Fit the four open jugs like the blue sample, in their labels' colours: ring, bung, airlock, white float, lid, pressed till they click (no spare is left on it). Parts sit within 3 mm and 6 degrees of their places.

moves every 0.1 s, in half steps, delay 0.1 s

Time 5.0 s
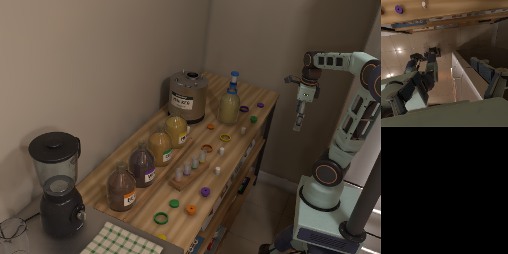C534 R635715595500600500528500596138e656619514

hold
B502498498
B508493493
B515485487
B522478481
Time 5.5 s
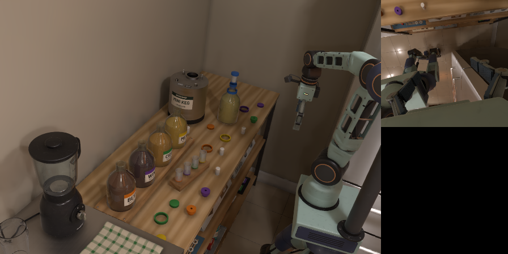C534 R635715597500600501530499595138e655619515

B527473476
B532468472
B534466470
B534466469
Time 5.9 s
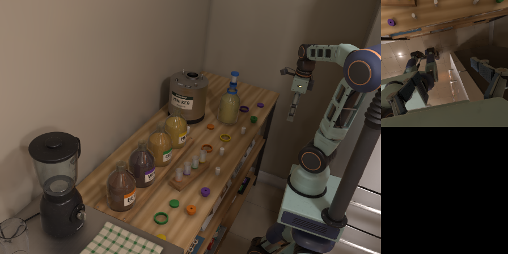C534 R633715614500600500537500593138e648619529

B532467470
B529470473
B525475478
B519481483
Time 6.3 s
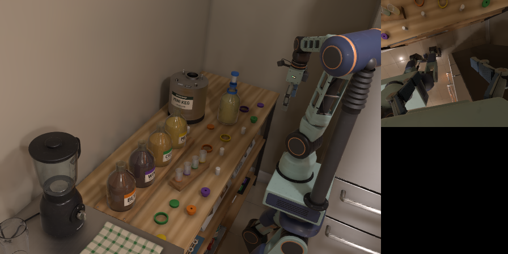C534 R632715633500600500545500590138e640619547

B512489489
B505496495
hold
hold
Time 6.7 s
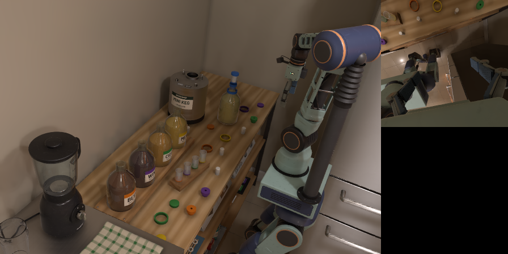C534 R633715638500600500547500588138e637619555

hold
hold
R496512519503506499500
R493526543504512500500
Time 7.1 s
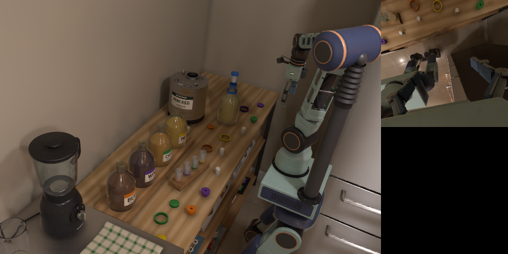C534 R633715638500600501547499588138e637619554

R488540567508516502500
R485548584511520502492
R485552589512524503500
R485554593512524503485
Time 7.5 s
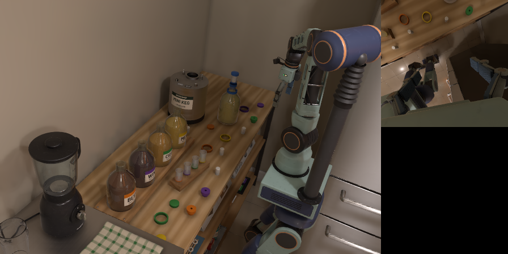C534 R630724653500600506559495581134e625619567

R486554594514524504500
R486554591513524505491
R486554591513524505500
R486554591513524505490
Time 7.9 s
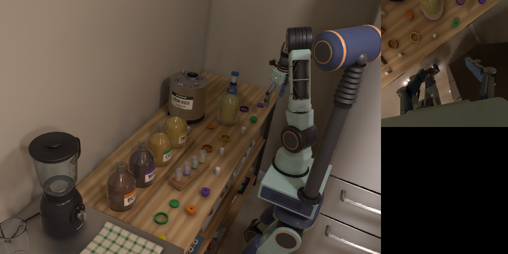C534 R627736673499599514573491568115e611624586

R485554593513524505500
R485552593514524508490
R485552593514524508500
R486552591514524508490
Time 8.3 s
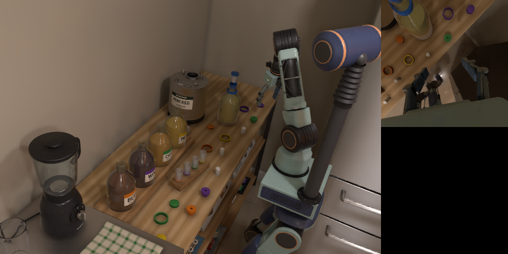C534 R624748693498597523584489553099e604634603

R483554592514524508500
R482554594514524508490
R480552593513522510500
R481552591513522510491
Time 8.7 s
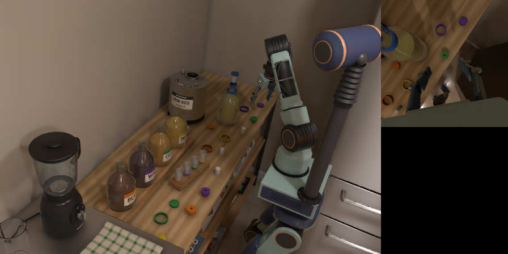C534 R621759713498595531593490536083e601646617

R479552590513522510500
R475554590513524510500
R475554590513524510500
R474554587512522512500
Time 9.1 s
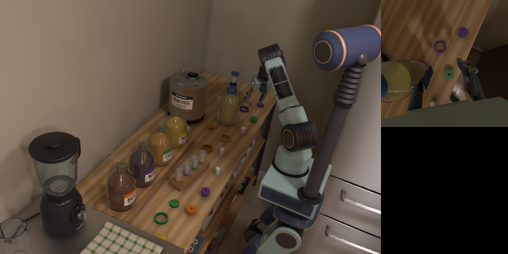C534 R616771733497592539598494519076e600662630

R475550583510516511500
R474546575509512508500
R479534555
R483522536
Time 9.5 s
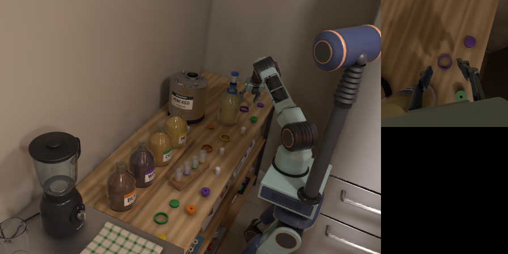C534 R611782749497590544600500508076e600681639

R490510522
R497504510
hold
hold
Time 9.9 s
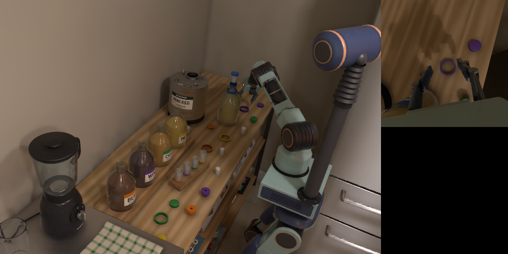C534 R609784753496589545600500509076e601688641

R499500502
hold
R500500500
hold
hold
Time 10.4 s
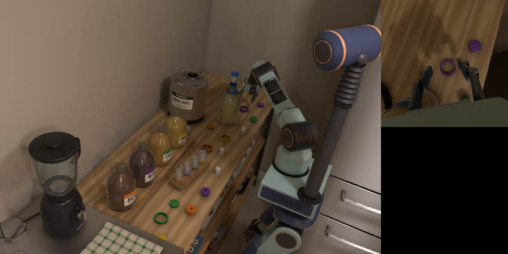C534 R609784753496589545600500509076e601688641

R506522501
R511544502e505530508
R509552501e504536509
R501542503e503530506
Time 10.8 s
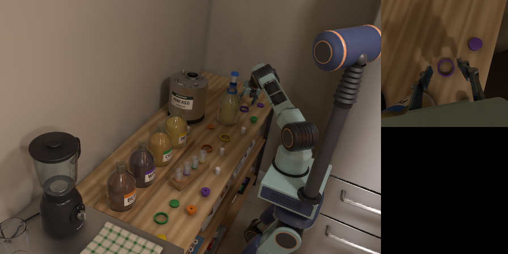C534 R611791753496589545600500509076e602691642

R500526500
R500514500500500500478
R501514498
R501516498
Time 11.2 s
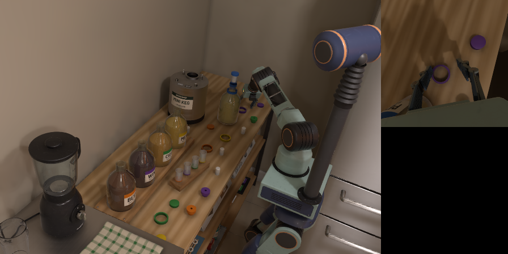C534 R610794754495589546600501509074e602695643

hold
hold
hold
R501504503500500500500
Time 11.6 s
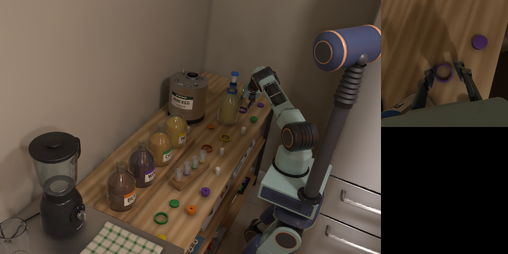C534 R610794754494589546600502509055e603695643

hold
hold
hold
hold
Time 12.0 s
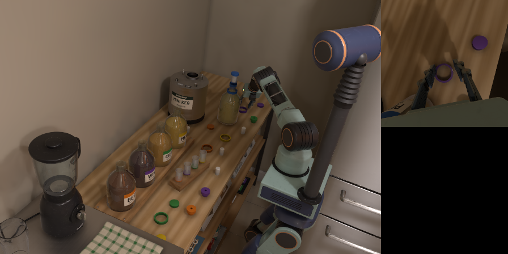C534 R610794754494589546600502509054e603694643

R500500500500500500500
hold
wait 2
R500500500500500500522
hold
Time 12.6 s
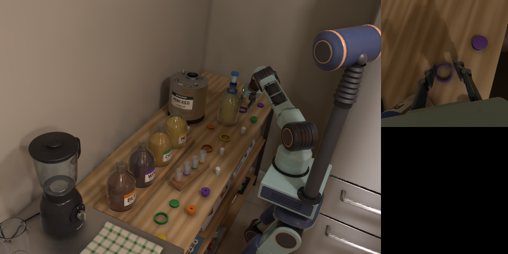C534 R610794754494589546600502509054e603694643

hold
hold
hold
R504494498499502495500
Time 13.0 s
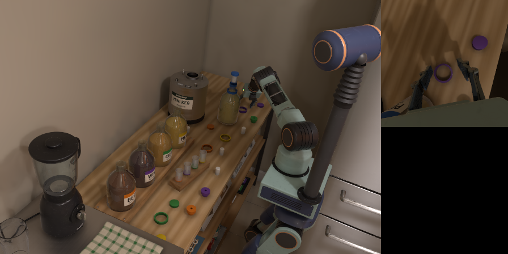C534 R610794754493589546600503509076e603694643

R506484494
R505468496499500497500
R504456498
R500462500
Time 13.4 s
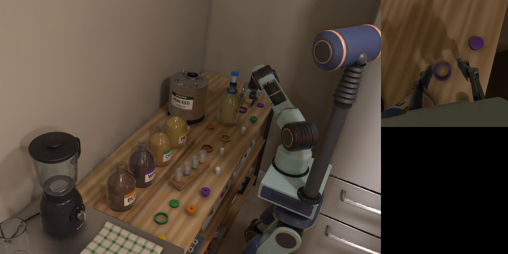C534 R611790753496589546600500508076e602691642

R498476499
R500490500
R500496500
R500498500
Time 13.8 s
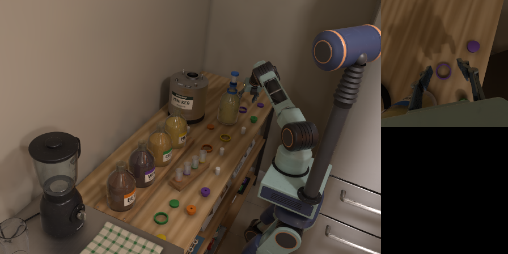C534 R611784753496589545600500508076e601688641

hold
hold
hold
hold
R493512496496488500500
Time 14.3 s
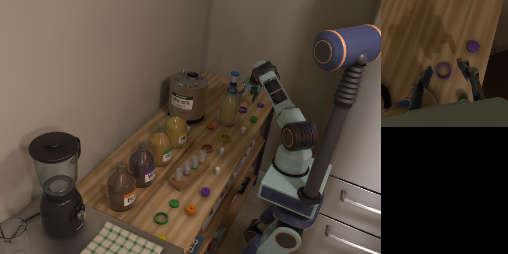C534 R611784753496589545600500508076e601687641

R486526492494476499500
R487534490494470499500
R489536491494472499500
R493534496497482501500
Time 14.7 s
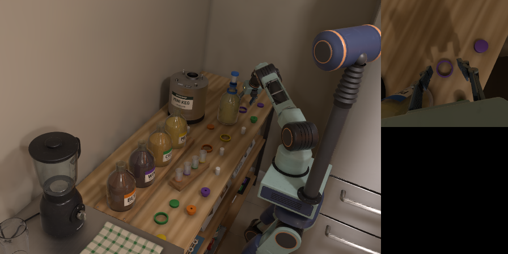C534 R608789752490591540597500525076e605690643

R497534498
R498522499500500500500
R500512500500502500478
R500504500
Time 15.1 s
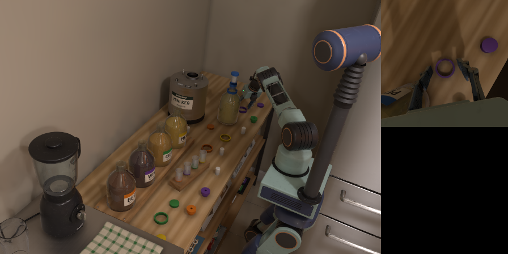C534 R608795751488591539595500530076e607695644

R500502500500500500500
R500500500
hold
hold
R504480493
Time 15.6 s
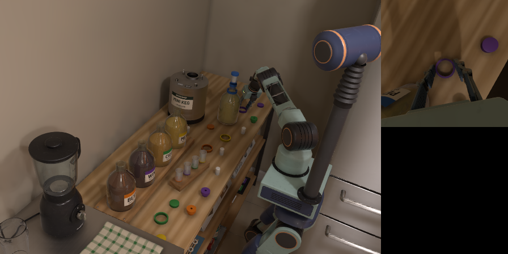C534 R608796751488591539595500530056e607696644

R510458483500498500500
R517444459498494499500
R525446434497488498500e498402471
R523450414497484498500e502394462
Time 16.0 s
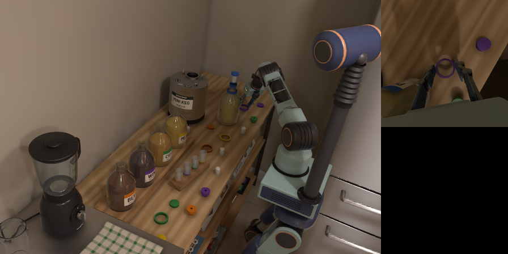C534 R610789747487591538595500532056e607685642

R515456404497484498500
R504460398497484498500
R494462396497484498500
R484464398496482500500
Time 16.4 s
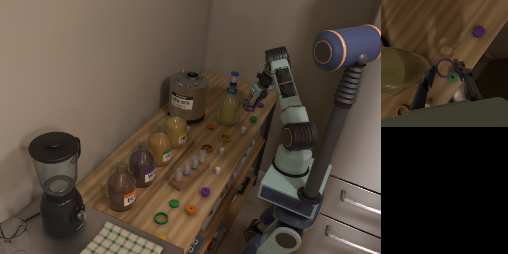C534 R614779727484592536591499542056e608662633

R473466400496482500500
R463468401497484498500
R452468404497484498500
R446470410496484500500e482452440
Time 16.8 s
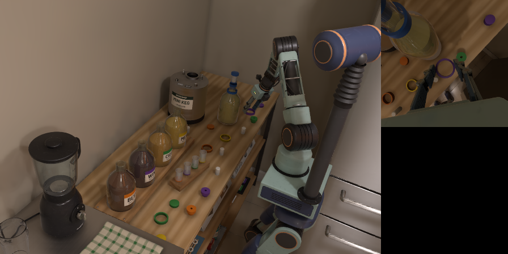C534 R608771705481593533585499553056e610645620

R441472414496482500500e481458442
R436474416496482500500
R434474419497484498500
R428474421498484499500
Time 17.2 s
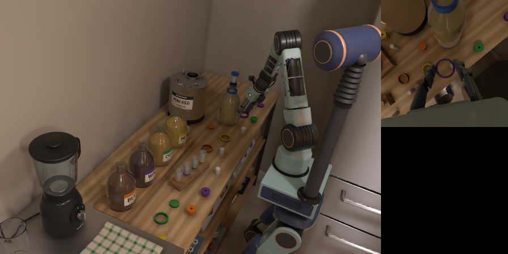C534 R596765687478593529578499563056e608635607

R425474423497484501500
R426476428497484501500
R423476429497484501500
R421476430497484501500
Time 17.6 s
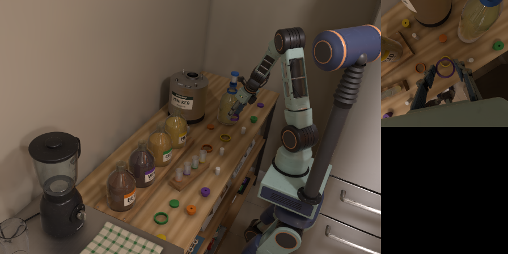C534 R580759670475593525570499572056e605629594

R421476430498482499500
R421476433500482500500
R420476432499484502500
R421476433499484502500
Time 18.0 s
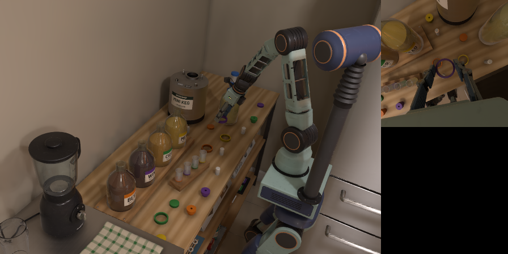C534 R562754655472594522560499580056e604625583

R419476429497484501500
R421476430499484502500
R421476430499484502500
R421476430499484502500
